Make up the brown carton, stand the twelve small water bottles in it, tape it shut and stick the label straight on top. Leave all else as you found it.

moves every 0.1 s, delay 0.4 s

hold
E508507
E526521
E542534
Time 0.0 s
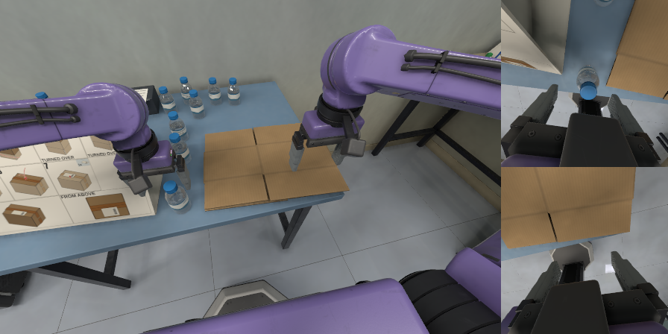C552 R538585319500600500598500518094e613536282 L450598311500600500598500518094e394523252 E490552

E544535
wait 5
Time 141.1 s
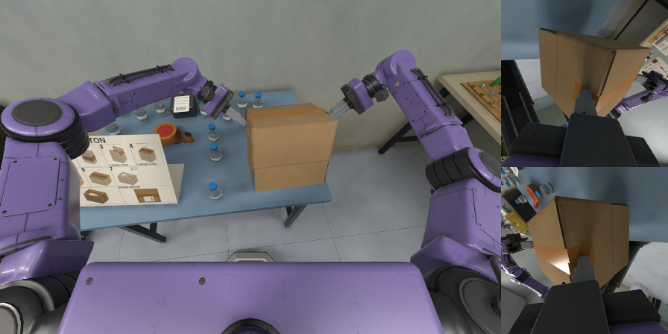C560 R564617364426562474567570476000e608584294 L497617360578554469562436545000e413565306 E500560

R499509508469517516500 L507509509468483486500
R498509508469517515500 L507509508468481487500
R498510508469518513500 L507509507468480489500
R499510507469518512500 L507509506467480491500e479519488
R499510507469519510500e516522482 L508509505467480493500
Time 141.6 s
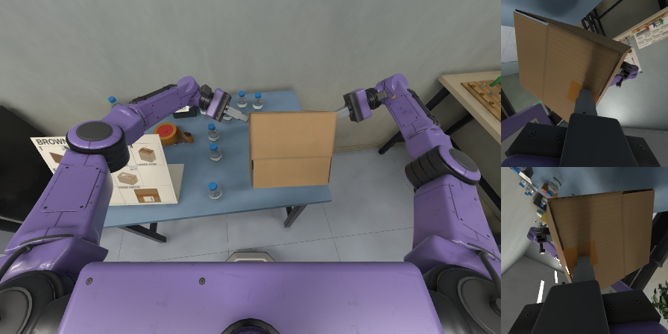C560 R565620365409532474541565437000e601588298 L499620365591523466541447574000e422581308 E500560

R500510506469519509500 L508509504467480495500
R500511505468519507500 L508509503467480497500
R501511505467519505500 L508510502466481499500
R501511503466518502500 L507510501465482500500
R501511502466517501500 L506510500464483501500
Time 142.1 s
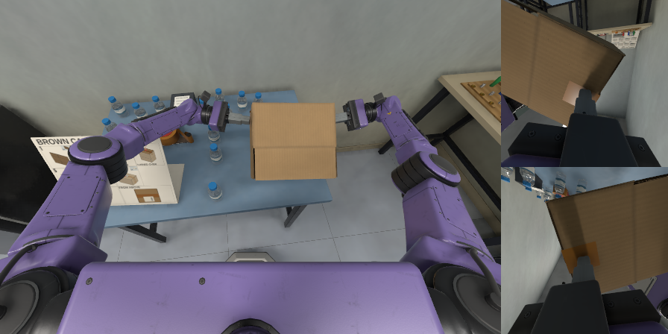C560 R566624368401509488515539409000e597594298 L501624368599501486514479597000e418589305 E500560

R501513501465516499500 L506511499464484503500
R501515500465516498500 L505513498464485504500
R502520499465515497500 L505518498464486506500
R502525498465515495500e520494478 L505524497464486507500
R502532497466515494500 L505531496464486509500
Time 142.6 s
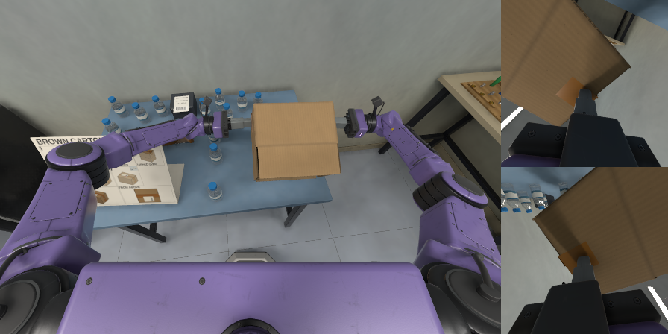C560 R567627370400503508492499400000e609598287 L502628370599500510490521597000e408589301 E500560

R502538496466515492500 L505537495465487510500
R502544495466514491500 L504543494465488511500
R501548494466514489500 L505548493465489512500
R501553494466513488500 L505553493465490514500
R501556493467512486500 L504557493465490516500
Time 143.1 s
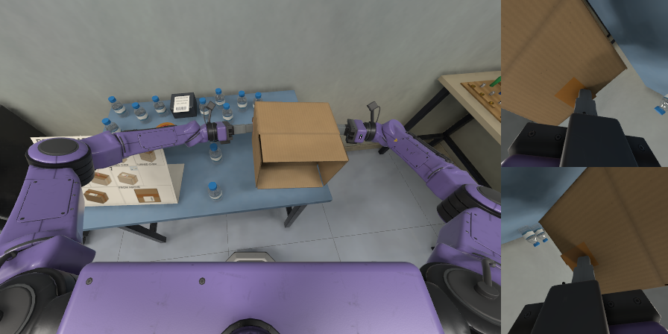C560 R568636369404515523472458414000e617596279 L503636369595516525470560575000e404584300 E500560

R500559493467511485500 L504559492466491517500
R500560492468510483500e490500514 L503560492466492519500
R499560492468510481500 L503559492467494520500
R499558492470509479500 L502556492468496522500
R498555492474509475500 L502550494473496526500
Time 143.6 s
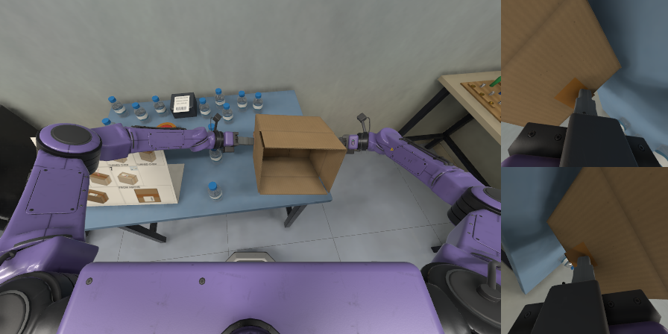C560 R570656367414542527450431447000e620593278 L504657367586545524449579534000e413577306 E500560

R498548494480508473500 L503543495479498528500
R499531497488506478500e491484517 L504527498488499523500
R499516498e494487512 L502514498
R506506498e497491507 L494504498498500507500
R513501499e499494504 L484497498e498492499
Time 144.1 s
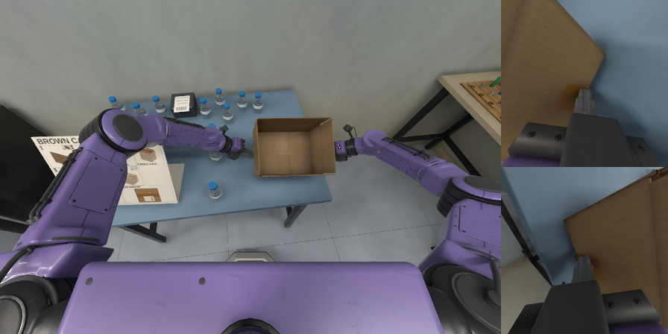C560 R571675364429568517430432478000e616593283 L504676364571570507429571502000e433575311 E500560

R516494501e502490501 L478478499e489471502
R516488501e504486500 L476459500
R510488500 L483458500
L489470499
hold
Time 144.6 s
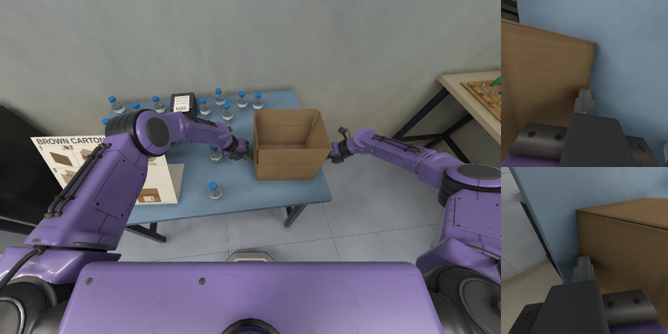C560 R573681364441580514419443486000e613589288 L502680363558582502418558497000e446574311 E500560

R500498500
hold
hold
R502493499 L498481499502504499500
R503487498e504487499 L496463499505510499500
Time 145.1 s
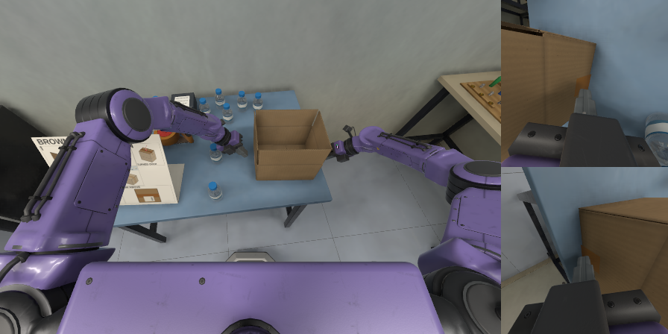C560 R576678364441580514419443485000e614585288 L496670363558582502418558497000e442562311 E500560

R505481498e505479499 L497451499510519499500
R506478498e505477500 L499450498513527499500
R506477498e505477499 L502453498516532498500
R506477499e504477499 L504456498517535498500
R504477499500499499500e503477500 L505459498518536497500
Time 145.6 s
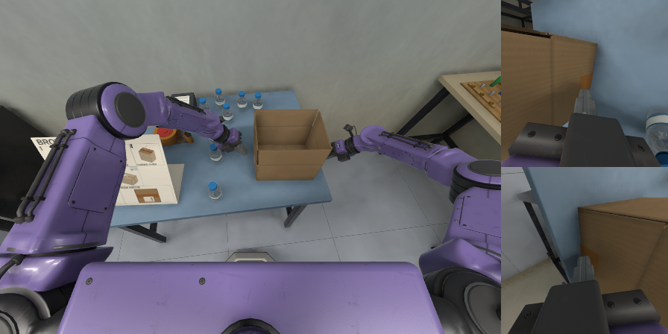C560 R577676363441580514419443485000e615584287 L496664363558581501419558502000e441559310 E500560

R504477499e502477501 L505462498518536497500
R502477499500498499500e500476501 L505464498518536497500e496492498
R502477499500498499500e499476501 L505467498518536497500e497490497
R502477499500498498500e498476502 L505469498518536497500
R502477499500498498500e498476501 L505471499519536496500
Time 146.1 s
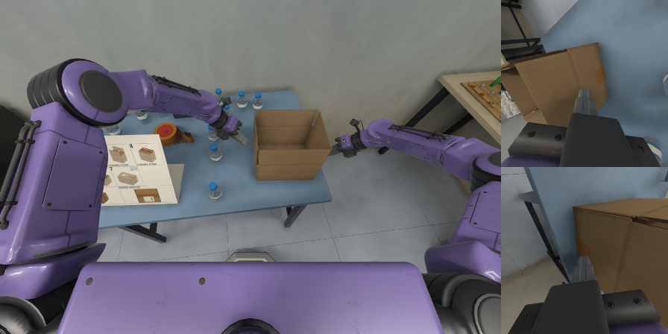C560 R579667363441580514419443485000e617575287 L496647363559581494430555545000e438549308 E500560

R501477499500497498500e496476502 L506473498519536495500
R500477499500496497500e495476502 L505474499519535495500
R498477499500496497500e492474504 L505475499519535495500
R498477500501496496500e491473504 L505476499518535495500
R498477500501496497500e490473504 L505477499518536495500
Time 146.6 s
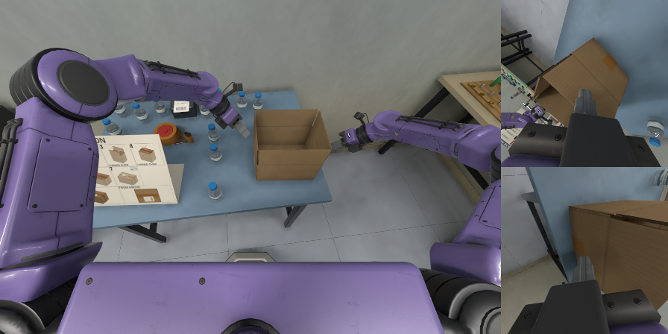C560 R580659363443581513418445483000e617567287 L498635362558581486462542582000e436545306 E500560

R498477500501496497500e489473503 L505478498518536495500
R498476500500496497500e488474503 L504479499519536494500
R497477500500496496500e487474503 L504480498519535494500
R498476500500496496500e486474503 L504480499518535494500
R497477500500496496500e485474503 L504482499518535494500
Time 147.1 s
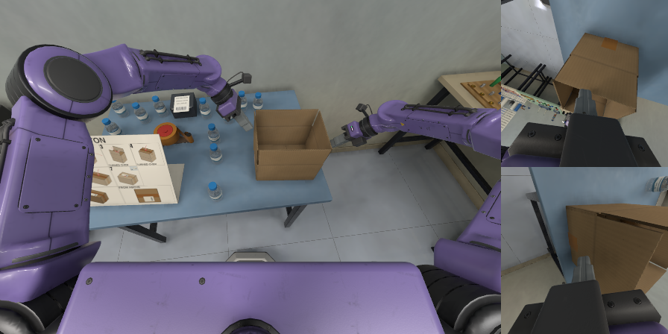C560 R579650362445583511417449478000e614555288 L501625362554581479510518598000e436544306 E500560

R498477499501496496500e484474502 L504483499518535494500
R498477500501496497500e483475502 L505484499518536494500
R498477500501496497500 L505485499518536493500
R498476500500495497500 L505486499518536493500
R497477499500496496500e484479500 L504487499518536493500
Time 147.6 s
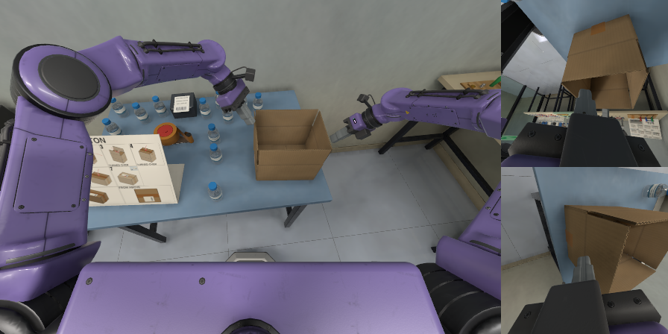C560 R578642362449585509416452474000e610548289 L502619361551583475549496587000e436544306 E500560

R497478500500495496500e485481500 L504488500518536494500
R497479500500496496500e486481498 L504489500517536494500
R497479500501496496500 L504490500517536494500
R497479500501496497500 L505492500517536494500
R497479500501496497500e489485497 L505492500517536494500
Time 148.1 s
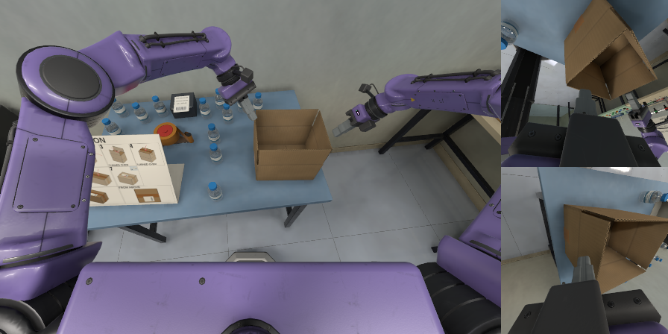C560 R577633362452588507416456469000e603537289 L504613361545585472583472548000e437545306 E500560

R496480500500495496500e485485499 L505494500517536494500
R495481500500495496500e483485500 L504494500517536494500
R493482500500495496500e484486500 L504496500516536494500
R492483500501495496500 L504497500516536495500
R492484501501495495500 L505498500516537495500
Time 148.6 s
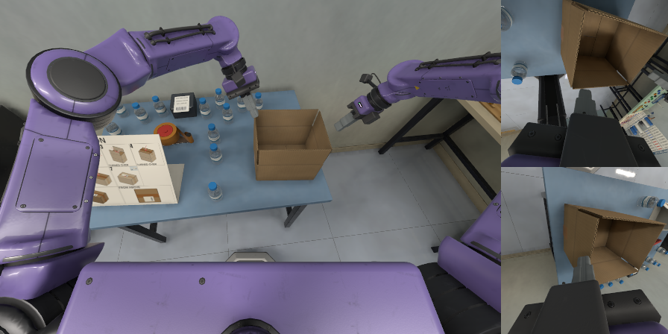C560 R576625362456590505415461464000e599532288 L506610361538588472592460499000e440546307 E500560

R492484501501495495500 L504499500516537495500
R492484501501495495500 L504500501516537495500
R491484501501494495500 L504501501516537496500
R488489501501493495500 L504502501515537496500
R486494501501493494500 L505503501515537497500
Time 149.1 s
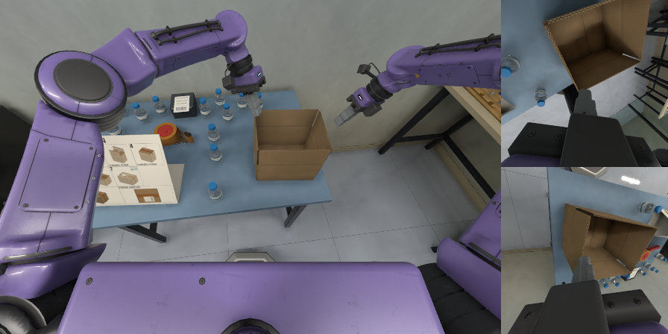C560 R574620363460592504416465459000e595528288 L507609361533591474579459455000e442547307 E500560

R484498502501492494500 L505505501515537497500e502505501
R483500502501492493500 L505506501515538497500e501505501
R483501502501492493500 L504507501515538498500e500506502
R483502502501492493500 L504508501514538498500
R484504502501492493500 L505510501514538499500
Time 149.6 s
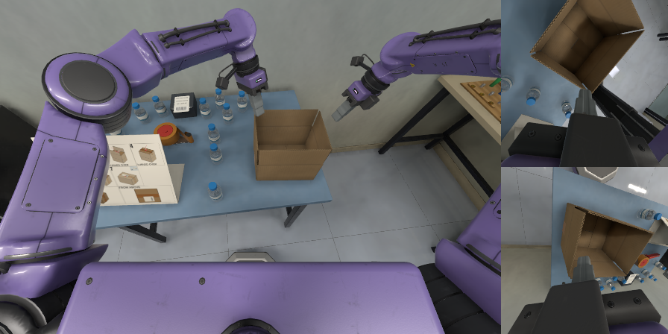C560 R570615363466594502417471452000e590524288 L509609362526594478546468417000e443548307 E500560

R487507502502492493500 L505512501514538499500
R491511501502491493500 L505514502514538500500
R495515501502491493500 L505517502514538500500
R497517500501491493500 L505521502513538501500
R498518501501491492500 L505524502513538502500
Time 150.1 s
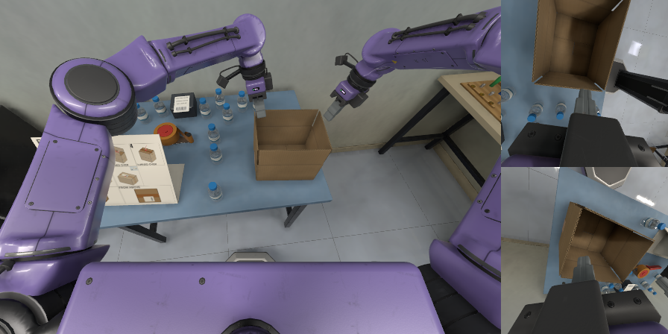C560 R564616364475597500420479443000e583523290 L510612362519597484500484401000e444550308 E500560

R498518500501491492500 L505527502513538503500
R499518500502492492500 L505526502513536503500e500513503
R499513500 L504521501510527502500
R499508500501496497500 L502512501506517501500
L501505500
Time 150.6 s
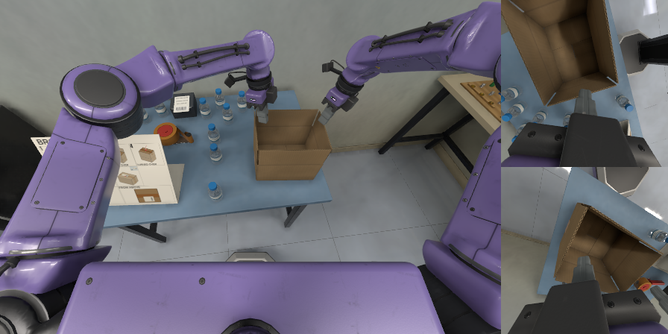C560 R562621364484599500426487434000e578524292 L512619363513599493453500412000e445552309 E500560

hold
hold
hold
R502502505 L501502504500499500500
R503507509500499499500 L502507507500498500500
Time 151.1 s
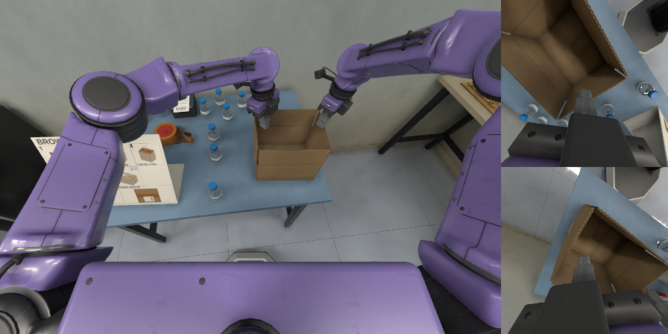C560 R562625364489599500430493429000e574525294 L513625363510600500430507429000e445556309 E500560

R504527510 L501527508
R505545508e503528519 L499545505
R508545504e505526517 L494545502
R511531502 L490530501
R516514501501500503500 L484514500501500497500
R520505500501500505500 L479504498501500495500
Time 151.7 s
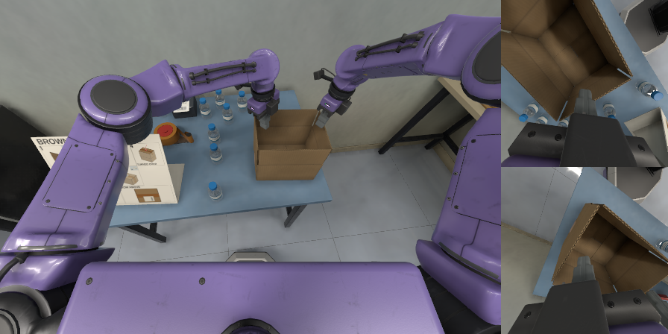C560 R562629367490600500431493428000e574527296 L514629365510600500431507428000e447557310 E500560

R524503500500500507500 L475503497500500493500
R527505500500500508500 L473504497500500491500
R529509501500500509500 L472509499500500491500
R530513502500500510500 L471513499500500490500e456511497
R528518502500500511500 L471518499500500490500e459514496
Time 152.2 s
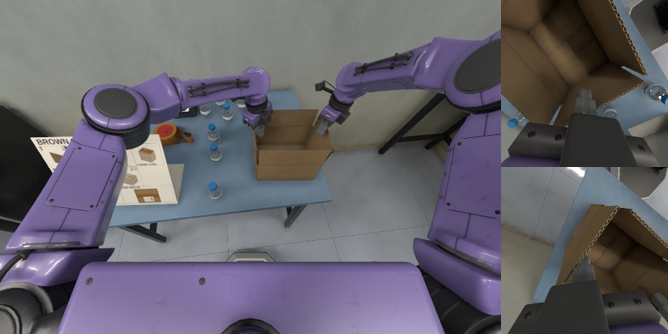C560 R567639367487599500431491428000e578534300 L509639365512599500431509428000e443562311 E500560

R527523502499500511500 L473523499500500489500e461519495
R524527502499500511500 L476527499500500489500e465521494
R518526501500500510500 L482526500499500490500
R502508500500500503500 L498508501499500497500
R483486498500501496500 L517487503500500504500
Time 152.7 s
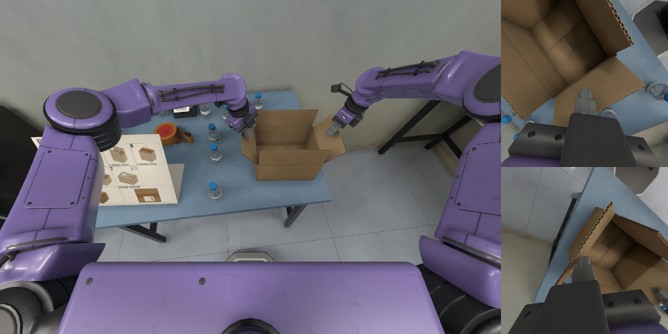C560 R577642368475597500433483428000e589540300 L500642365525597501433518428000e428563310 E500560

R464473491499500495500 L537475510506500505500
R450473483497501498500 L550475518512501503500
R442480474496501504500e487472492 L559483526518502497500e540496506
R437486469494501508500e492479492 L565488532523502492500e539504505
R434490466494500511500e496485493 L569492536526503489500e538509503
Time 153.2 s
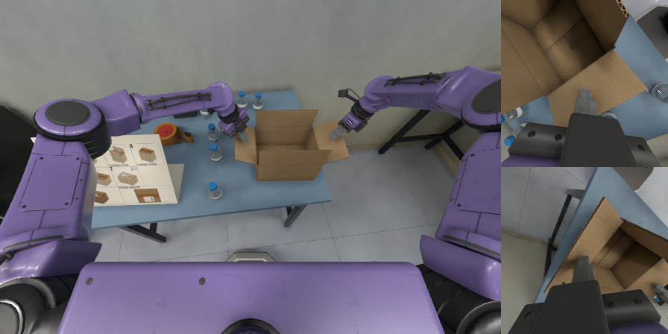C560 R579646368469595499434478428000e595547299 L497645364531595501434522428000e420568309 E500560

R433492464493500512500e497488494 L569494537527503488500e540512502
R433492463493500513500 L567494538527503488500e542516500
R437493463494501512500 L562495537525503488500e544517499
R453497463495501509500 L547497538519502491500e542524496
R471501463 L530499538
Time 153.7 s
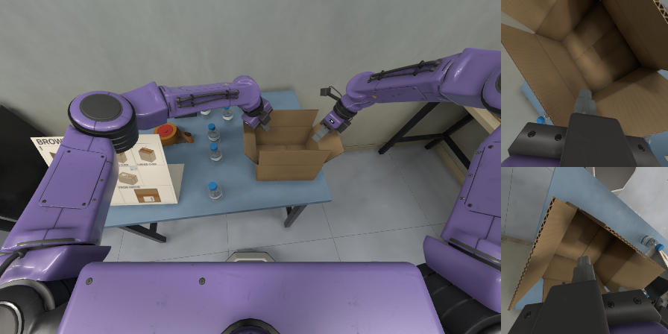C560 R558639358464593495435471430000e589536297 L518640374536591522434541437000e435565311 E500560

R487505462498500503500 L515501539
R495504465 L507501536
R499496481 L501494518
R500484501 L498485497
R500470515 L496473481
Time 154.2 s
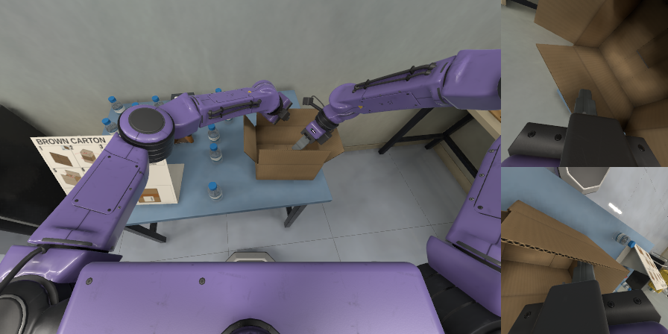C560 R540637345453588490438459433000e589532295 L537638388546578541438562452000e451572310 E500560

R498459520 L495461477
R498460516 L483457483501503504500
L465459493502508511540e466467503
R501485505 L447464502504513518540e465472502
L435467508504516523540e465477500
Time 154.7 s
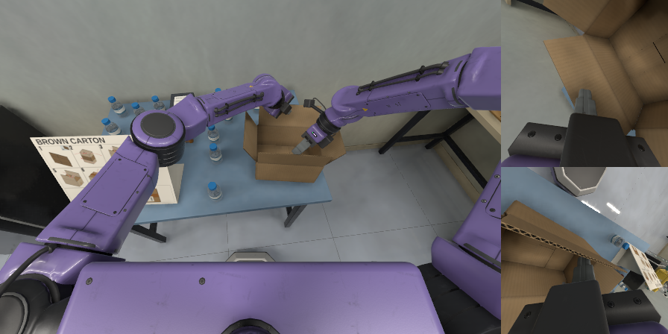C560 R539633342452587489439458433000e590529291 L538634391547577543439563453000e456575309 E500560

L430468512505517525540e467478498
L427468512505517526540e469480497
L427467512505517526540
L427466512505517526525
L427467512504518526500
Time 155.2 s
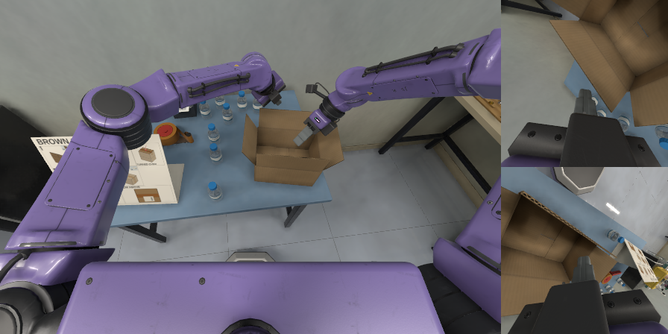C560 R539625345452587489439458433000e588525290 L524621390539582541424554463000e443562311 E500560

L426467513504518526500
L426467513504517526500e477484492
L426467513505517526500e477486493
L439472510504514521500
L459481507
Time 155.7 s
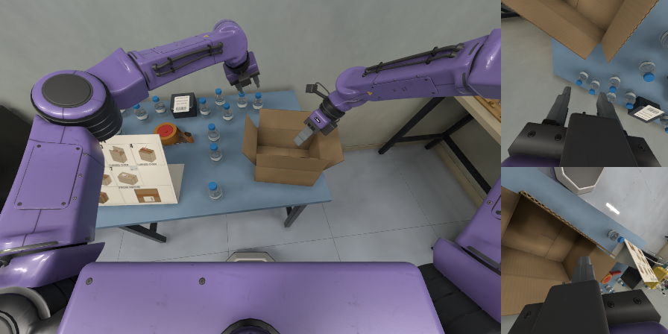C560 R539625345452587489439458433000e588525290 L498609395520589541405528485049e433555309 E500560

L479490503501505508500
hold
hold
hold
R500497499
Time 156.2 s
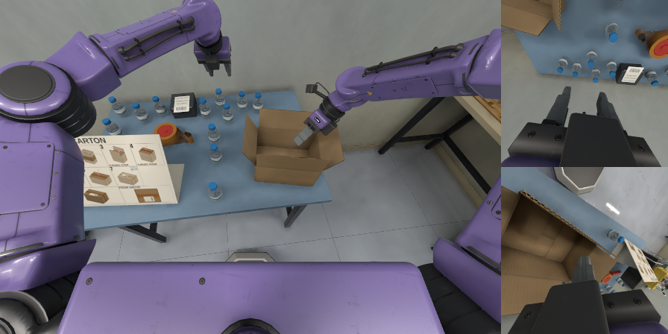C560 R539625345452587489439458433000e589525290 L475599399504590543400502504049e425550307 E500560

R499483499e503494492
R499466499
R500451500 L500500500
R500447499
R500458499
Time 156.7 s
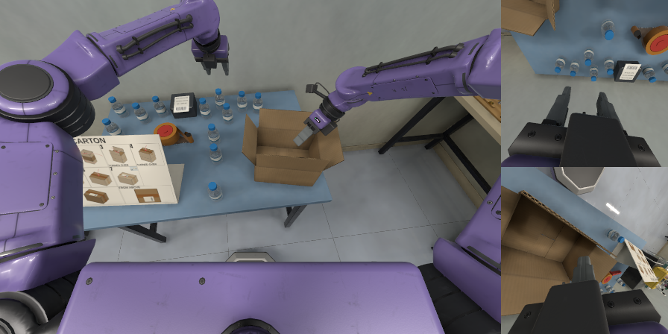C560 R539625345452587489439458433000e588525289 L474598399502590543400500505049e425549306 E500560

hold
hold
hold
hold
hold
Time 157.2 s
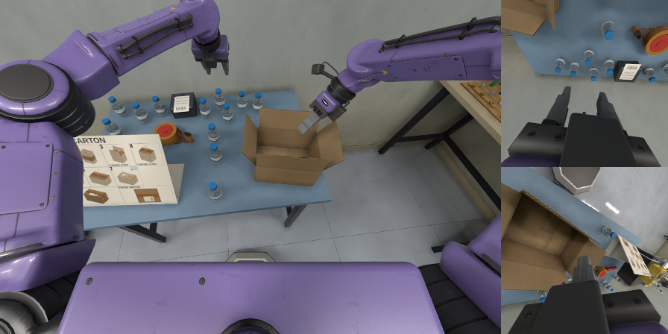C560 R539609345452587489439458433000e589519283 L474598399502590543400500505049e425549307 E500560

hold
R499500500501499500500
R498501499502496500500
R496502498504491499500
R494503496506484499500
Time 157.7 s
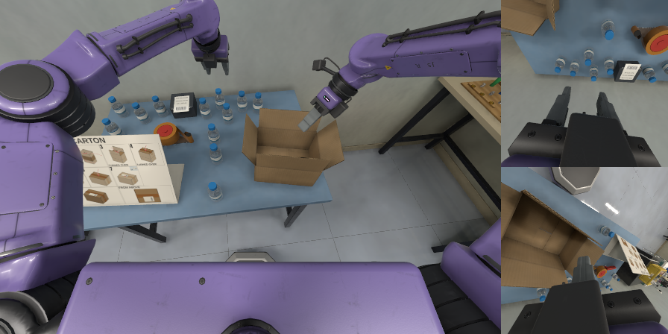C560 R539607345452587489439458433000e589518282 L474598399502590543400500505049e425549306 E500560

R491504495508477498500
R488506493510470498500
R485507492512464498500
R483508491514457498500
R481510490515451499500e486503511
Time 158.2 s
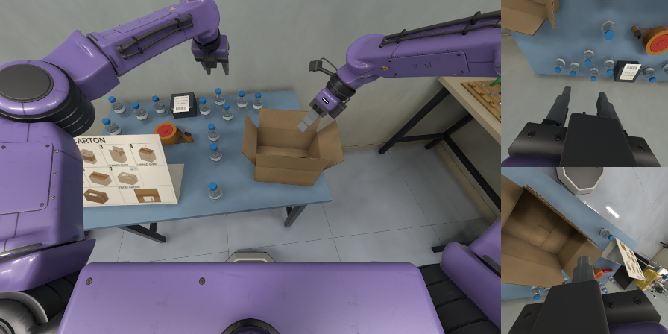C560 R538608345454588488445461426000e588518282 L474598399502590543400500505049e425549306 E500560

R479511489516444499500e483504512
R477511488516438500500e481504513
R474512487516433501500e480506514
R472512486516428502500e480507514
R471512486516423503500e479509514
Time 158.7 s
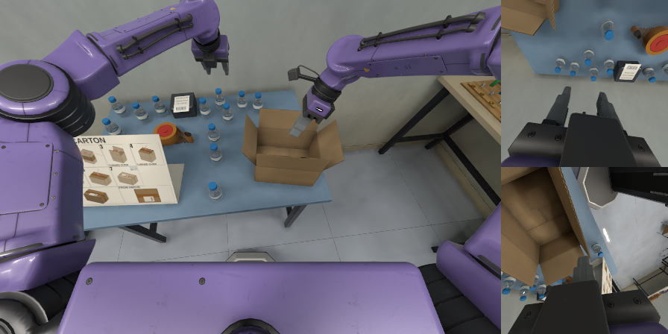C560 R532611342464591482488476404000e585520285 L474598399502590543400500505049e425549306 E500560

R469512486515419505500e478510514
R467512486513415505500e477511515
R465511486512412506500e476512515
R463510486510410506500e476512515
R461510486509408507500e475513514
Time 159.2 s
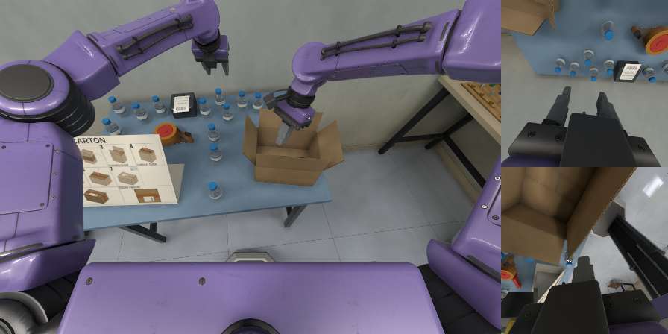C560 R522616336483596477576497435000e577523291 L474598399502590543400500505049e425549306 E500560

R459508486507407507500
R458507486506407506500
R456505485506408506500
R455504485505409505500e475515510
R454502485504411505500e476514508
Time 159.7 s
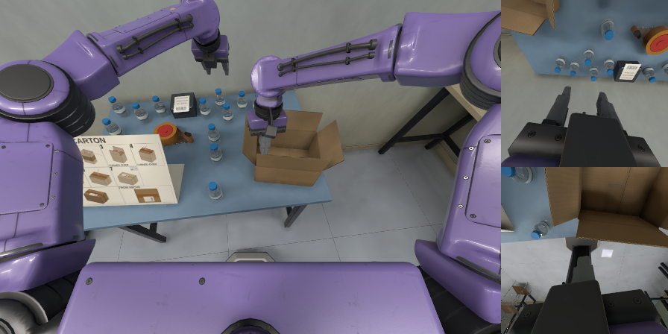C560 R510619332499598481595507531000e570526296 L474598399502590543400500505049e425549306 E500560

R453500485504413504500e476514507
R453498484504416503500e477515507
R454496484504420502500
R455494484505424502500
R457493485505429501500
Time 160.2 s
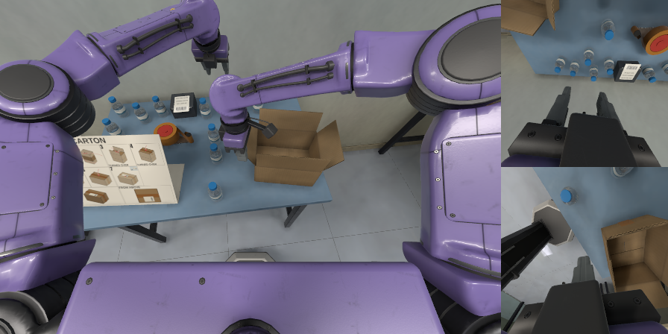C560 R494621327509599493508506599000e560532300 L474598399502590543400500505049e425549306 E500560

R459492485505434501500
R461491485506440500500
R464490486506445500500
R468490487506451500500
R472490488505457500500
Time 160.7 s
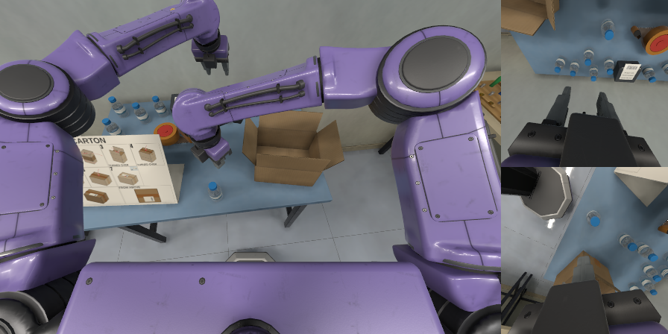C560 R477620321506600507421501561000e552538303 L474598399502590543400500505049e425549306 E500560

R476491490505464500500e492510502
R481493492504471500500
R484494493504477500500
R489495496503484500500
R493497497502490500500
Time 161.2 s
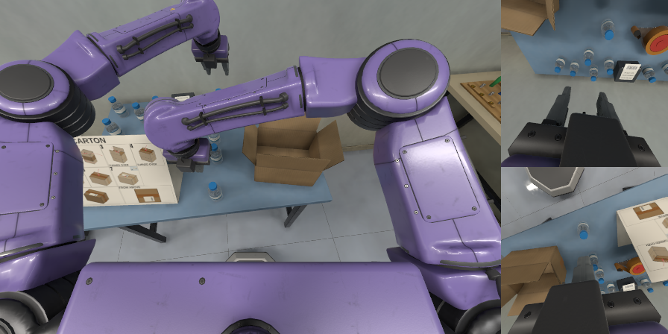C560 R465616316499599516400499499000e547541303 L474598399502590543400500505049e425549307 E500560

hold
hold
hold
hold
L501500500500506500500
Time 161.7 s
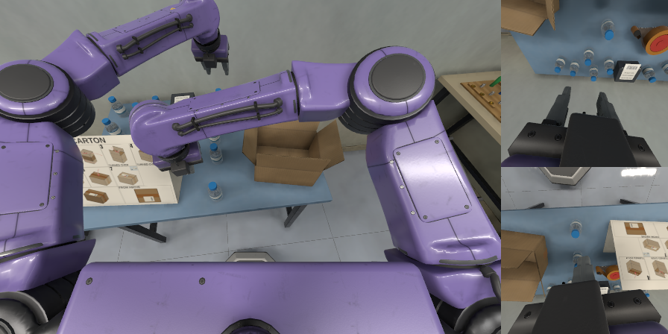C560 R459614314495598519404500473000e545543304 L474598399502590543400500505049e425549306 E500560

L501500500500512500500
L501501500500512500500
hold
hold
hold
hold
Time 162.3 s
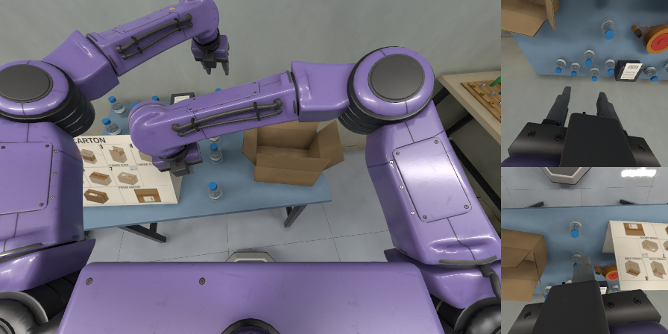C560 R459614314495598519404500472000e544544304 L474598399504590543401500511049e424550306 E500560

hold
B500500501
B500500506
B500500516
B500500530
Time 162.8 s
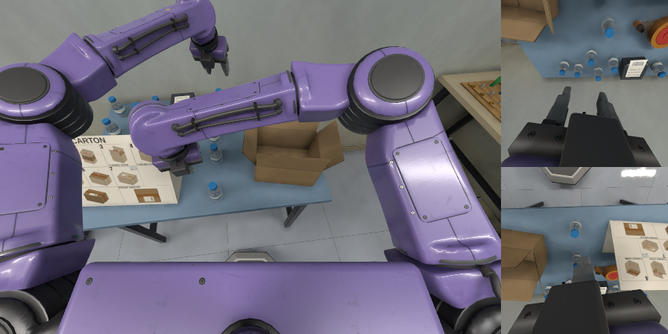C560 R459614314495598519404500472000e544544304 L474598399507590543401500516049e423550306 E500560

L498499500 B500500542
R498500499 L496499499 B500500553
B500500563
R498500499500499500500 B500500572
B500500578
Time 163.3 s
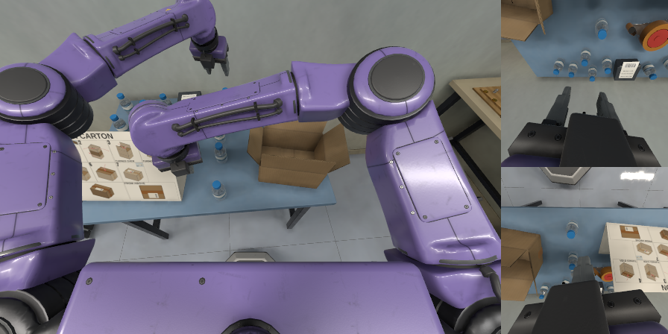C560 R459614314494598519404500472000e545544303 L474598399506590543401499516049e424550307 E500560

L499500499 B500500582
B500500585
B500500586
L499499500 B500500585
B500500582
